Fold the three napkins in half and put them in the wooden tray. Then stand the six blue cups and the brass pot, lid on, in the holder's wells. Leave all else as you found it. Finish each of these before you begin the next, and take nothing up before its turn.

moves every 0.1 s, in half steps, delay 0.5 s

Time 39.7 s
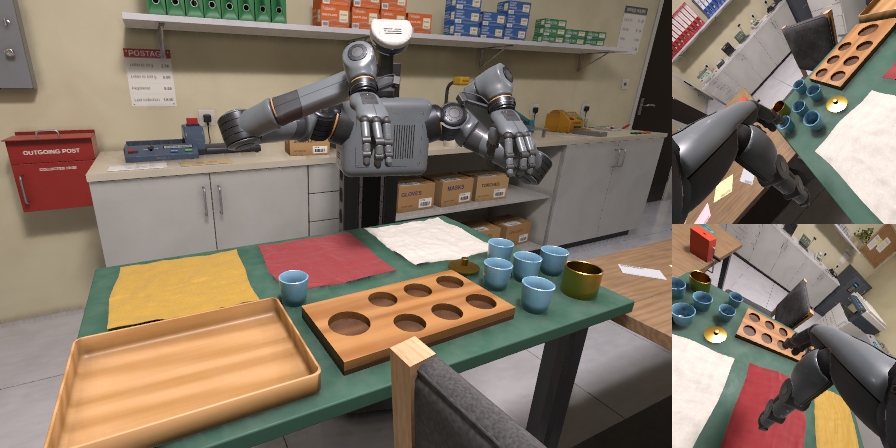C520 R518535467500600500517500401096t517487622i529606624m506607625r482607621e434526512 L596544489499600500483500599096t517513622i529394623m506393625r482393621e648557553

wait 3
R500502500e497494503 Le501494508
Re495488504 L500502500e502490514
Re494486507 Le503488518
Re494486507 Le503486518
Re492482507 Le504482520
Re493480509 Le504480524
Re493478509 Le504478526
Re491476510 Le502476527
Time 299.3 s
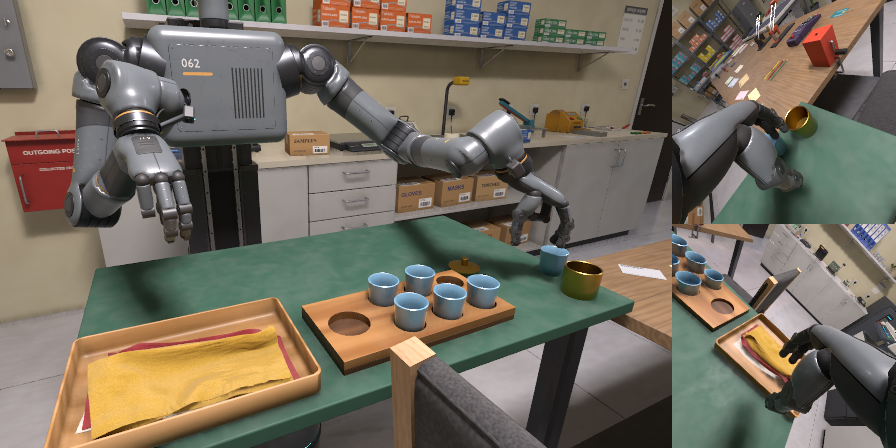C520 R434548393500600500556500417061t517508624i527585625m506586625r487540567e368560452 L597568431499600500400499494064t517494624i527412625m506412624r487460566e540533515

L522522517
L510514509
hold
hold
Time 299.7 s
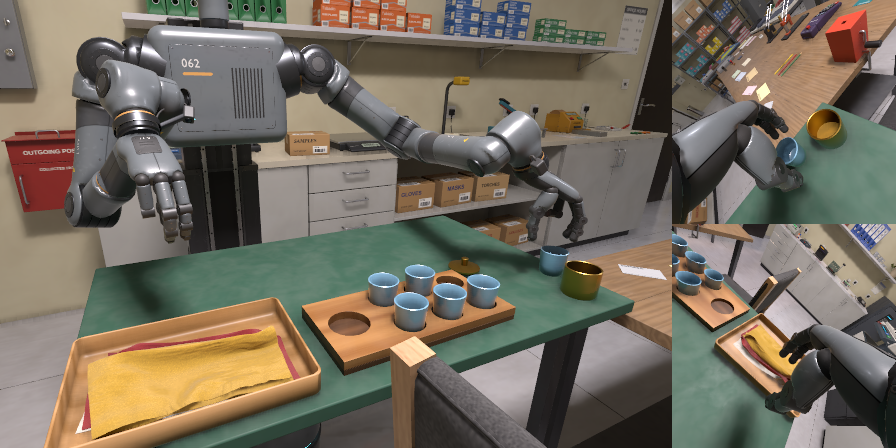C520 R434548393500600500556500417061t517508624i527585625m506586625r487540567e368560452 L609569439499600500401499489064t517494624i527412625m506412624r487460566e542530518

hold
hold
L500502500
hold
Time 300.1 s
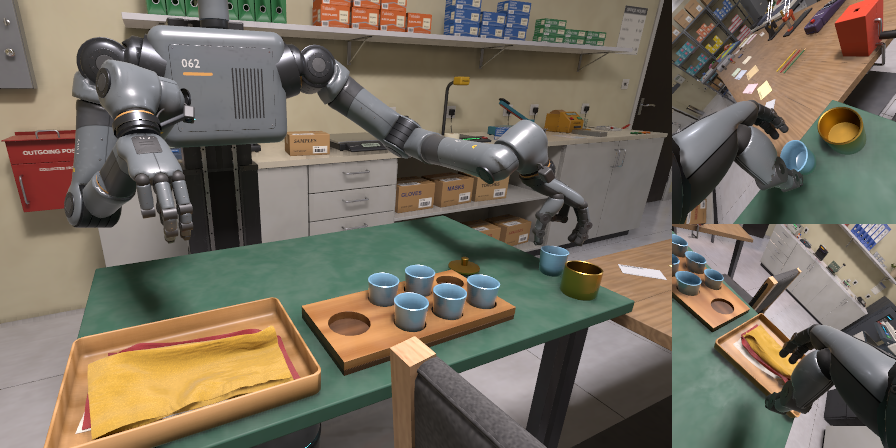C520 R434548393500600500556500417061t517508624i527585625m506586625r487540567e368560452 L613573443499600500401499490064t517494624i527412625m506412624r487460566e541531519

L498504501
L498506501
L500508500501498497500
L501510502
L500510500500500500500
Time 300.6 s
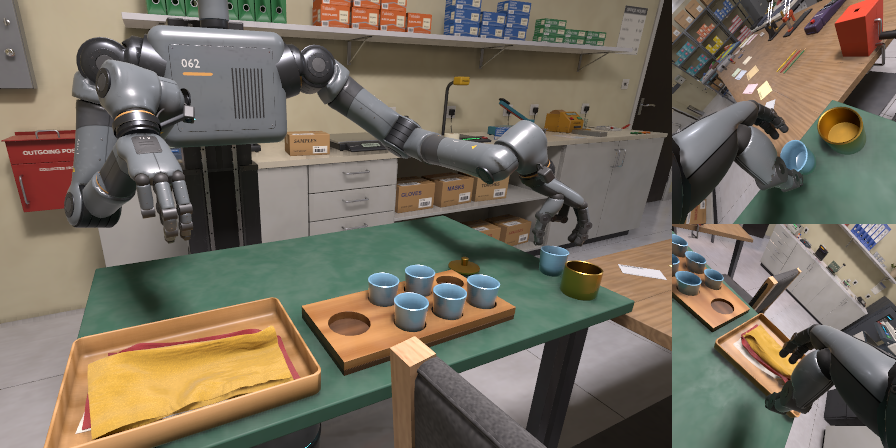C520 R434548393500600500556500417061t517508624i527585625m506586625r487540567e368560452 L613573443500600500401500490064t517494624i527412625m506412624r487460566e541531519

L500510500
L500510500
L498510501
L498510501
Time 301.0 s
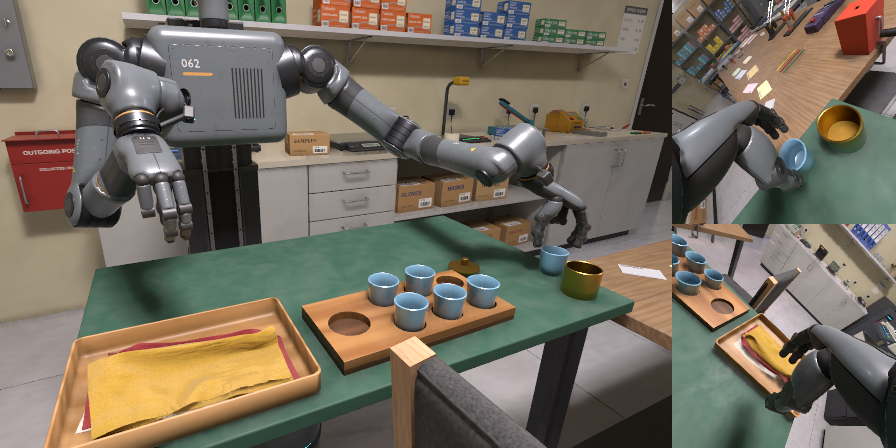C520 R434548393500600500556500417061t517508624i527585625m506586625r487540567e368560452 L612575443501600500401501489064t517494624i527412625m506412624r487460566e541531519

L500510500
L500510500
L500510500
L500510500
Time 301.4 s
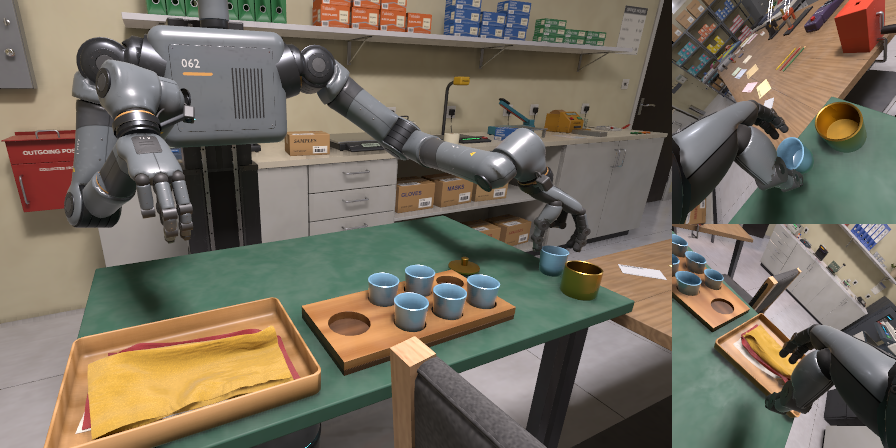C520 R434548393500600500556500417061t517508624i527585625m506586625r487540567e368560452 L613577443500600500401500489064t517494624i527412625m506412624r487460566e541532519

L500508500
L500506500
L500506500
hold
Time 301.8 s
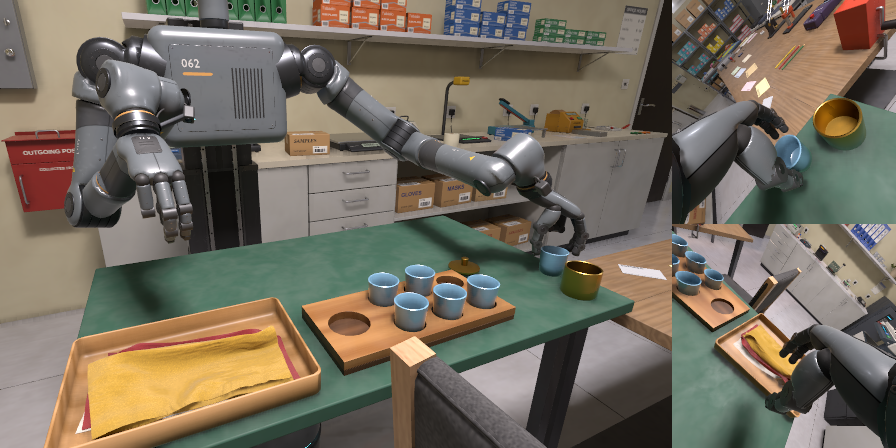C520 R434548393500600500556500417061t517508624i527585625m506586625r487540567e368560452 L612579443500600500401500489064t517494624i527412625m506412624r487460566e540533518

hold
hold
Lt500498500m500501500
Lt500494500i500502500m500503500r500500498
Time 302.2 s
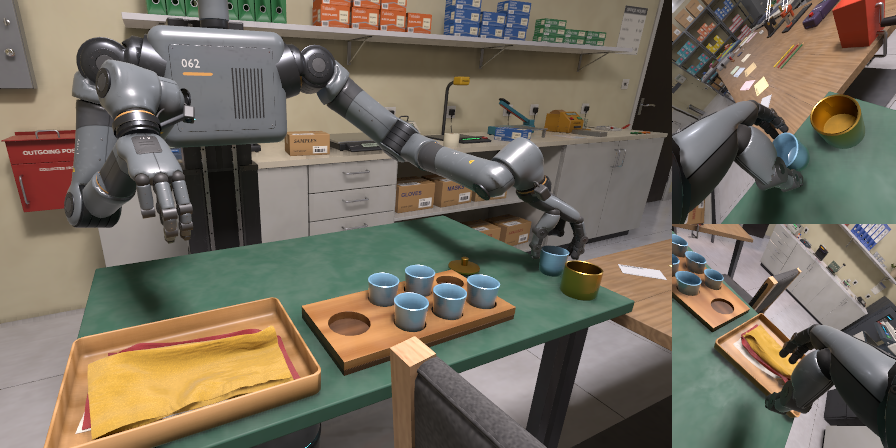C520 R434548393500600500556500417061t517508624i527585625m506586625r487540567e368560452 L612581443500600500401500489064t517494624i527412625m506412624r487460566e540533518

Lt500496500i500504500m500504500r500500501
Lt500497500i500502500m500502500r500499500
Li500501500m500502500r500500501
Lt500498500i500501500
Lt500495500i500502500m500502500r500500498
Lt500498500i500504500m500503500r500500501
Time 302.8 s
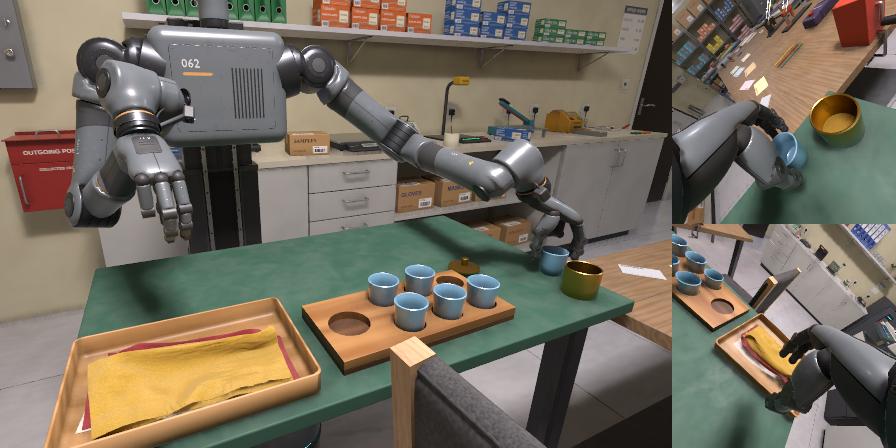C520 R434548393500600500556500417061t517508624i527585625m506586625r487540567e368560452 L612581443500600500401500489059t517490624i527414625m506415624r487460566e540533518

Lt500497500i500502500r500500499
Lt500501500i500502500r500500501
Lt500499500
Lt500495500i500503500m500502500r500500499
Lt500499500i500501500m500501500r500500501
Lt500495500i500503500m500503500r500500499
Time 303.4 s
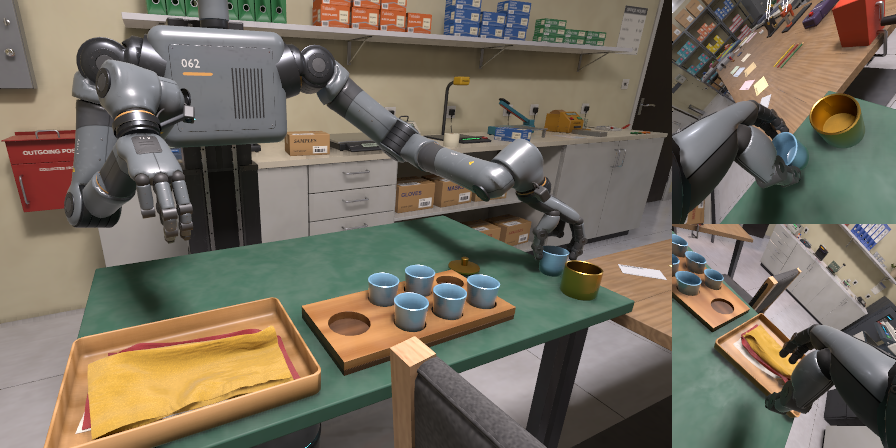C520 R434548393500600500556500417061t517508624i527585625m506586625r487540567e368560452 L612581443500600500401500489051t517486624i527418625m506419625r487460566e540533518

Lr500500497
Li500503500m500504500r500500497
Lt500495499m500504499r500500497
Lt500496499r500500497
Lt500495499
Lr500499498
